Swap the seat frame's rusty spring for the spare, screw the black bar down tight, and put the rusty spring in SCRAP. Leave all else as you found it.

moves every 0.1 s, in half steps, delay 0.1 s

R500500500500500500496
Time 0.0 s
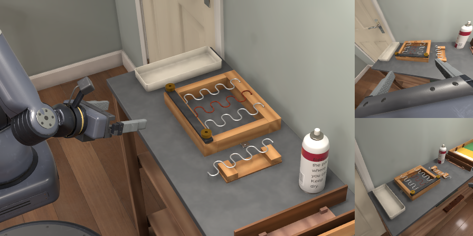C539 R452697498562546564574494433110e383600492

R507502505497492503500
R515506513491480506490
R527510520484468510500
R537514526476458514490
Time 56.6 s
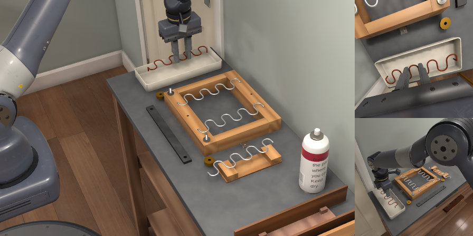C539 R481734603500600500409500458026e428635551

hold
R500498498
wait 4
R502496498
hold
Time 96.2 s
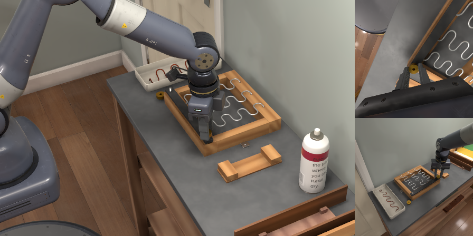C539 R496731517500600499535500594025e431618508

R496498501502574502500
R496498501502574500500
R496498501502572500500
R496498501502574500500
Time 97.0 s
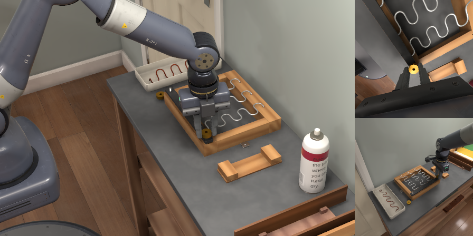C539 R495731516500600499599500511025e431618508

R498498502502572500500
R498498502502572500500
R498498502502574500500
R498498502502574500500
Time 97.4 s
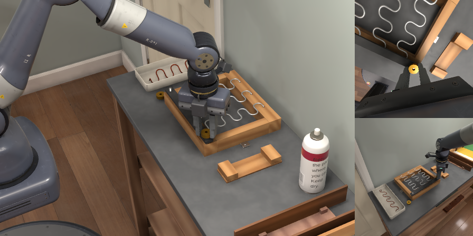C539 R495731516500600499588500452025e431618508

R498498502502574500500
R498498502502572500500
R498498502502572500500
R500498502502568500500
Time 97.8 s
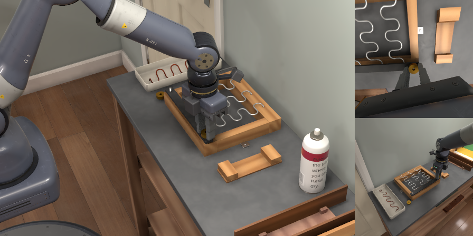C539 R495731517500600499551500414025e431618508

R500498500500472500500
R498498498
hold
hold
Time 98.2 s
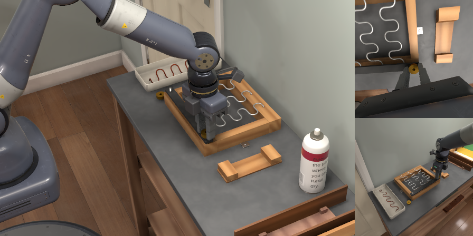C539 R495731517500600499560500420025e431618508

hold
R498498498500510500500
R498498498500522500500
R498498498500530500500
R498498498500530500500
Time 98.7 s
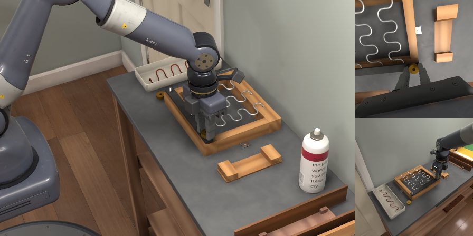C539 R495731517500600499553500415025e431618508

R498498498500520500500
hold
hold
R500498500500504500510
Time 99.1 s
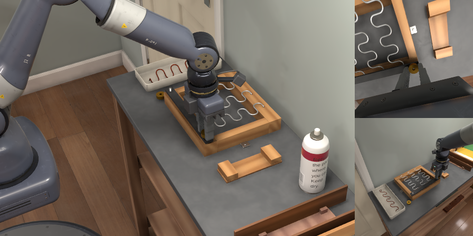C539 R495731517500600499544500410025e431618508

hold
hold
R498500498
R498498498500498500500
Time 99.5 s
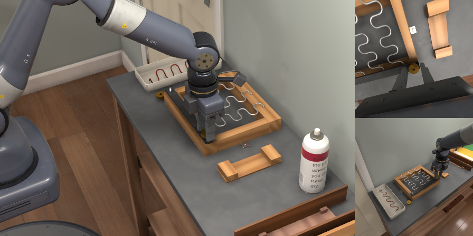C539 R495731516500600499543500410035e431618508

R498482500500482500500
R497468505500462500500
R488474519500432500500
R480488537500404500500
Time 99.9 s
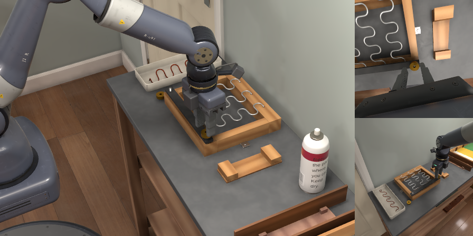C539 R494727518500600499567500426035e428616509

R474498547500392500500
R474500547500390500500
R473498545500390500500
R474498547500390500500
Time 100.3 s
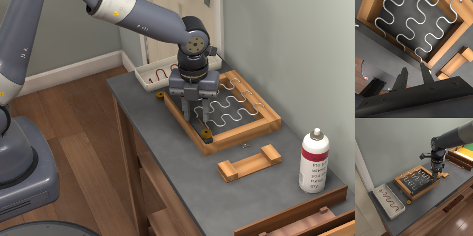C539 R489726529500600499600500499035e425615513

R472500547500390500500
R472502547500388502500
R473500545500388502500
R473500545500388500500
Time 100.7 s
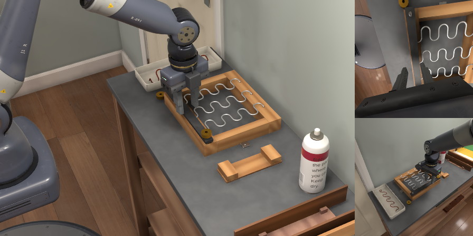C539 R483727539500600499568501573035e422614517

R474500547500390500500
R474500547500390500500
R474498547502388500500
R473498545502390500500
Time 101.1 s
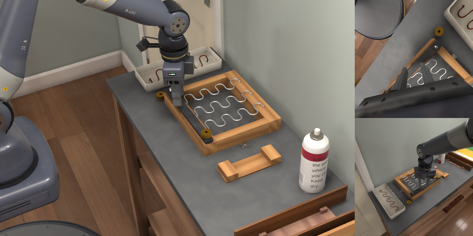C539 R478727549500600499492501600035e420613522

R474500547500390500500
R474500547500390500500
R473500545500390502500
R473500545500390500500
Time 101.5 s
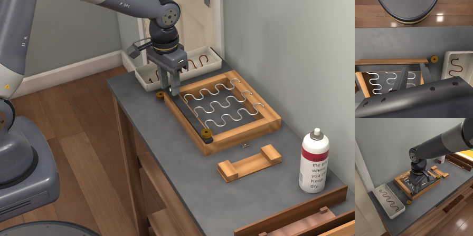C539 R472727560500600500421500561035e417613526

R474500547500390500500
R473500545500390500500
R476500540500402500500
R481500533502418500500
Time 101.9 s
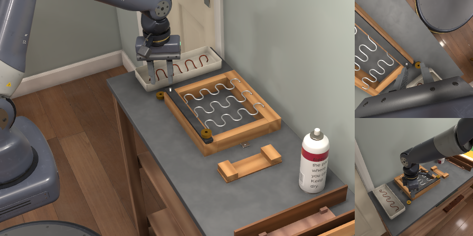C539 R467727568500600499400500494035e416614530

R487498523502444500500
R492498512500466500500
R497500503500486500500
R498500500
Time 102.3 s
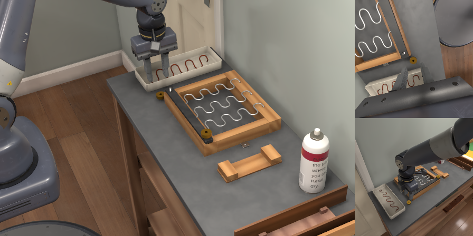C539 R465727573500600500409500458035e415614532

hold
R500498498500500500500
R500502498
R502522498500504500500
R502546500500506500500
R502558500500504500500
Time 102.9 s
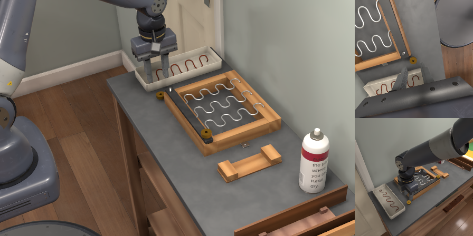C539 R465731573500600500409500460035e417616534

R500558498
R500546498
R500530498
R500514498
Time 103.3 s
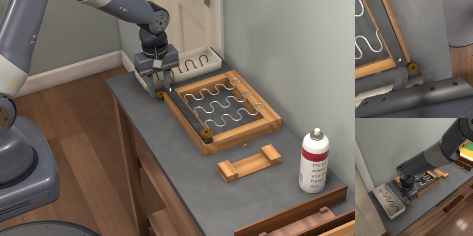C539 R465742573500600499408499461035e422621538

hold
hold
R500498498500500500477
hold
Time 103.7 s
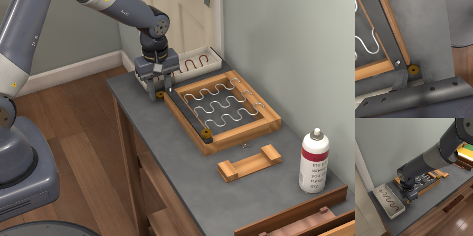C539 R465743573500600500408500461035e422621538

hold
hold
hold
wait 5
R500472498
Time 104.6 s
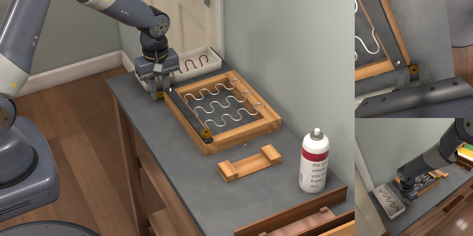C539 R465743573500600499408500461025e422621538

R500446498502496500500
R500432498502474500500
R502436498500446500500
R505450495500418500500
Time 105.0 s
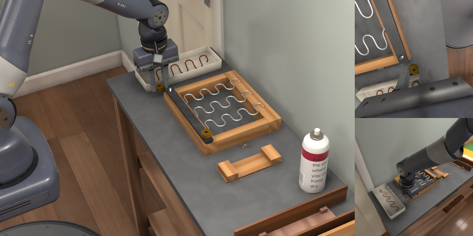C539 R465733573500600500414500449025e417616533

R508466490500398500500
R516484482500392498500
R525494474500392498500
R526498471500396500500
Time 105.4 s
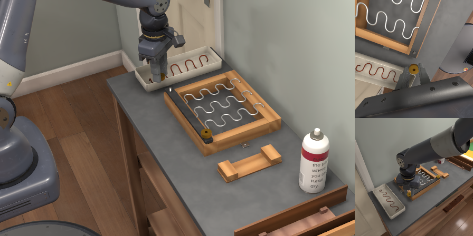C539 R468727571500600500463500407025e416614531

R525500474500404500500
R516504480500430498500
R509508488500456498500
R503506493500480500500
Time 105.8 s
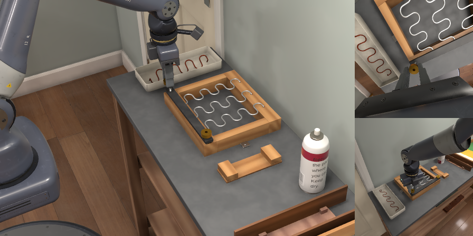C539 R473727566500600500533500406025e419615529

R502502498500494500500
hold
hold
R498502500
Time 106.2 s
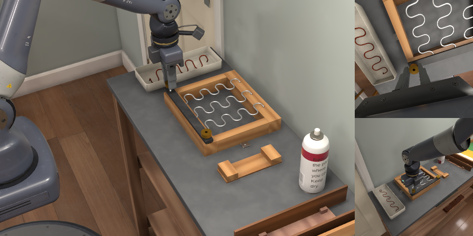C539 R473728565500600500538500408025e419615529

R498508500
R500510500
R500510498
R500506498
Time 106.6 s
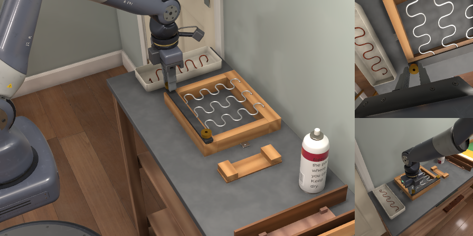C539 R473730565500600500538500407025e420616530

hold
hold
R500500498500546500500
R500500498500592500500
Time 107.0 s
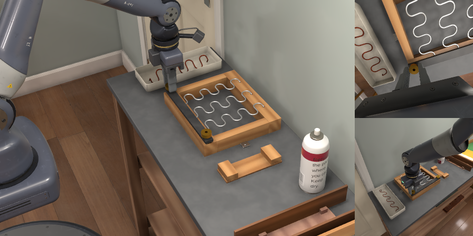C539 R473730565500600500535500406025e420616530

R500500498500612502500
R498500498502612502500
R498500498502612500500
R498500498500612500500
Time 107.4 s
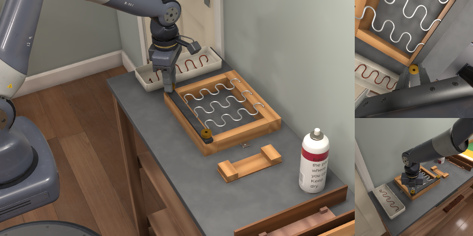C539 R473730565500600500455500411025e420616530

R498500498500614502500
R498500498502612502500
R500500498500612502500
R500500498500612502500
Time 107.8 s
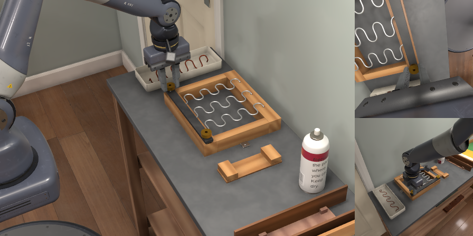C539 R473731565500600500407500464025e420616530

R500500498500614500500
R500500498500614502500
R500500498500612502500
R500500498500612500500
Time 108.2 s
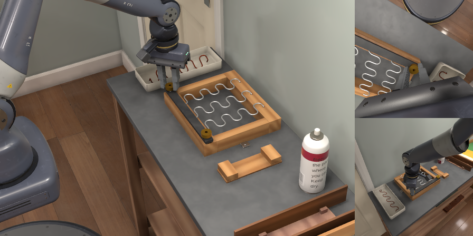C539 R473731565500600500417500555025e420616530

R500500498500612500500
R500500498502612502500
R500500498502612502500
R500500498500610502500
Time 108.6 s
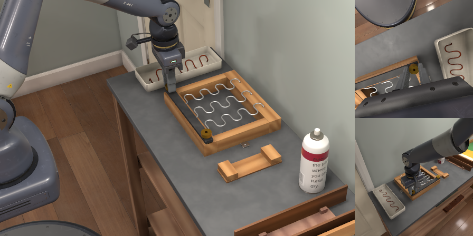C539 R473731565500600500486500599025e420616530

R502500498500610502500
R502500498500614500500
R502500498500612500500
R501500496500612500500
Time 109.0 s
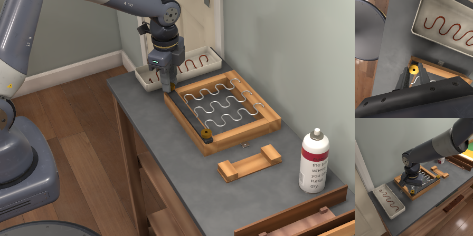C539 R473731566500600500564500577025e420616530

R499500496500614500500
R499500496500612500500
R499500496500612502500
R499500496500612502500
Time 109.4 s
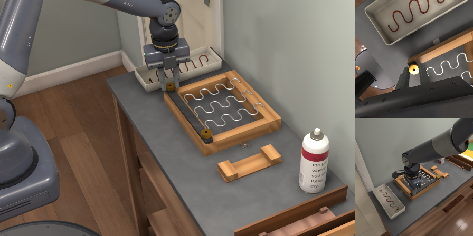C539 R473731566500600500600500504025e420616530

R499500496500614502500
R499500496500604502500
R499500496500566502500
hold
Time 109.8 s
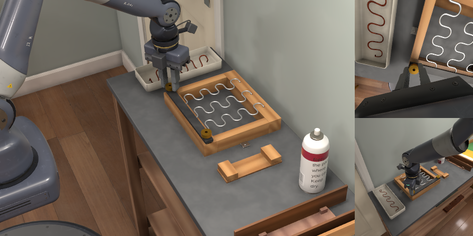C539 R473731566500600500574500432025e420616530

R499498496500504500500
hold
hold
R500498498500500500500
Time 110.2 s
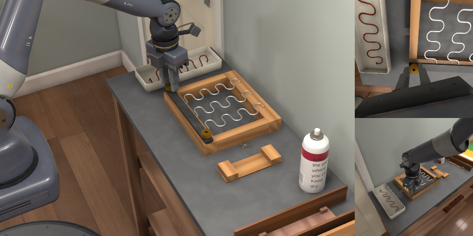C539 R473731566500600500570500429025e420616530

hold
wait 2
R500498498500498500510
hold
hold
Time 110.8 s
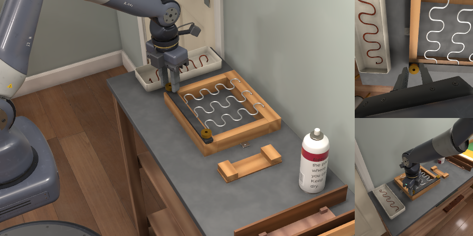C539 R473731565500600500570500429035e420616530

hold
R498500498500498500500
R498500498500460500500
R498500498500412500500
R500498498500388500500
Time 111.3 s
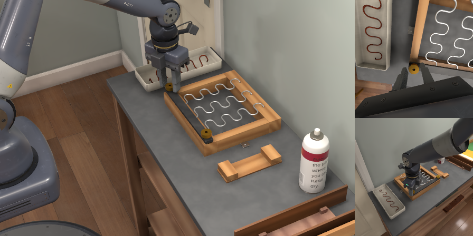C539 R473731565500600500584500445035e420616530

R500498498500382500500
R500498498500380498500
R500500498500382498500
R500500498500384500500
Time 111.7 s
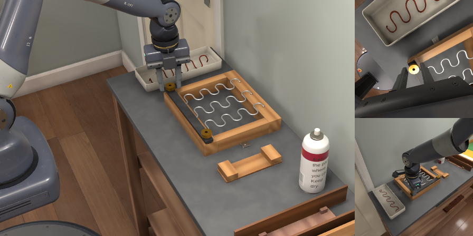C539 R473731565500600500592500539035e420616530

R500500498500380500500
R500498498500380500500
R498498498500382500500
R498498498500382498500
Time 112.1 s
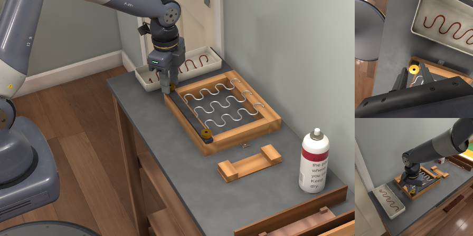C539 R473731565500600500538500592035e420616530

R500498498500380498500
R500498500500382500500
R500500500500384500500
R500500498500382500500
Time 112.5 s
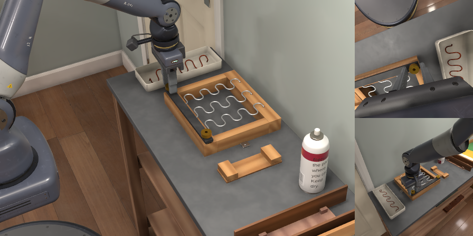C539 R473731565500600500443500582035e420616530

R500498498500380500500
R500498498500382498500
R498500498500380498500
R498498498500382500500
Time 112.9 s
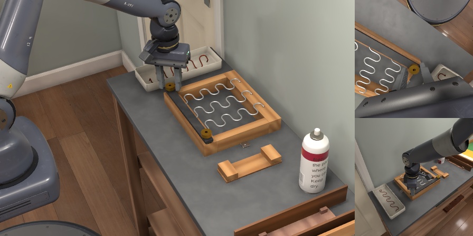C539 R473731565500600500400500507035e420616530

R500498498500382500500
R500498498500384498500
R500500500500384498500
R500500500500380500500
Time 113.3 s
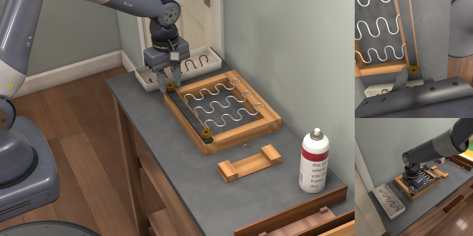C539 R473731565500600500424500436035e420616530

R500498498500382500500
R500498498502382500500
R498498498502384500478
R498500498500422498500
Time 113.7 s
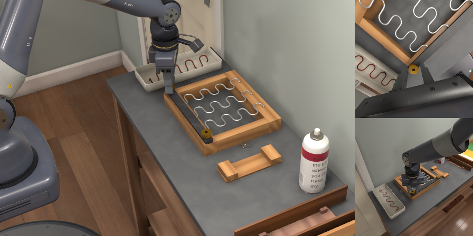C539 R473731565499600500511501401033e420616530

R500498498500468498500
R500498498500494500500
R500498498500504500500
R500498498500540500500
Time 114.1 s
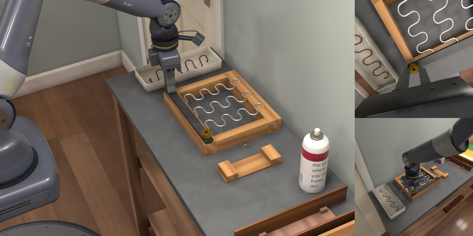C539 R473731565500600500526500403025e420616530

R500498498500586500500
R500498498500612502500
R500498498500618502500
R500498498500618502500
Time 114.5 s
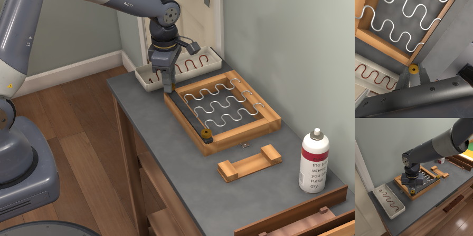C539 R473731565500600500453500412025e420616530

R499498496500620500500
R499498496500620500500
R499498496500618502500
R499498496500616502500
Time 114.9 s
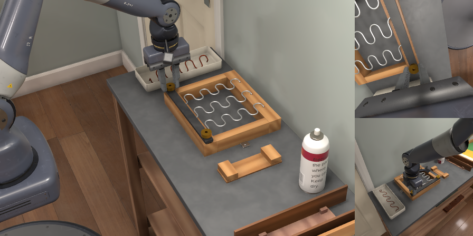C539 R473731566500600500402500482025e420616530

R499498496500616502500
R499498496500620502500
R499498496500620502500
R499498496500618502500
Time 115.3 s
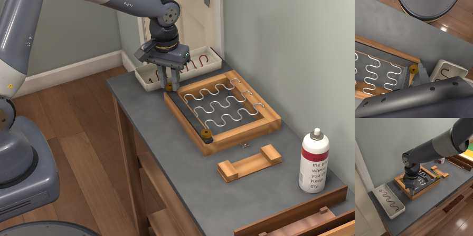C539 R473731566501600500423500564025e420616530

R499498496500618502500
R497498497500618502500
R497498497502618502500
R497498497502620502500
